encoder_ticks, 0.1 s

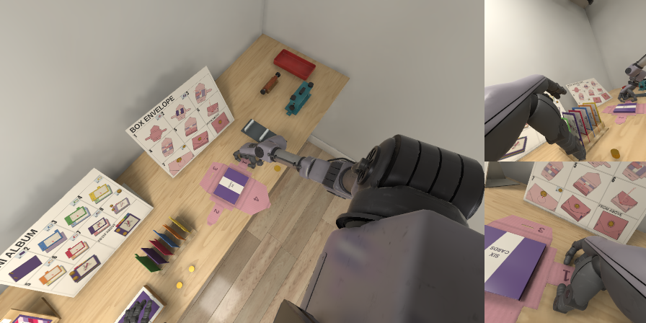R joints -7 21 68 55 -30 -18, 368 -393 798, 0 31 -95, 99 -13 -4, 23, tips 16 19 109, 23 72 110, 5 44 64, -12 42 57, -28 40 52. L joints -18 33 85 132 -61 -94, 329 237 977, 24 -74 -62, -58 41 -71, 96, tips 15 12 123, 26 -105 124, 5 -106 125, -16 -106 122, -40 -102 103. Torso joints 760. Base. Camera 188 -50 1768, 18 -33 -93, -87 -49 0
1968,2292,2816,2675,1701,1844,23,16,19,109,23,72,110,5,44,64,-12,42,57,-28,40,52,1846,2423,3010,3549,1354,980,96,15,12,123,26,-105,124,5,-106,125,-16,-106,122,-40,-102,103,760,0,0,2048

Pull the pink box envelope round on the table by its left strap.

1973,2295,2819,2725,1656,1743,8,16,23,108,23,68,109,5,44,65,-12,42,59,-28,39,53,1846,2423,3010,3549,1354,980,96,15,12,123,26,-105,124,5,-106,125,-16,-106,122,-40,-102,103,760,0,0,2048
